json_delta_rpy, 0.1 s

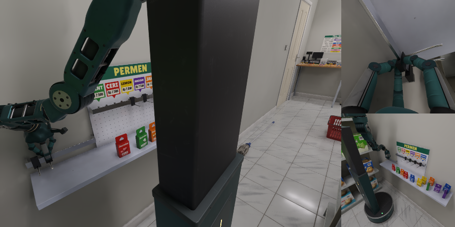R 536 187 90, 21 -2 -98, -40 91 -10, 8, tips 0 -7 152, 19 11 152, -6 4 152. Base. Camera -264 277 508, 61 -70 -38, -76 -65 -3

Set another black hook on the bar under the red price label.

{"arm": {"position": {"x": 0.1, "y": 0.1, "z": 11.3}, "grip": 0.00, "index": {"index_x": -2.0, "index_y": -1.3, "index_z": -0.8}, "middle": {"middle_x": 1.0, "middle_y": -1.0, "middle_z": -0.6}}}
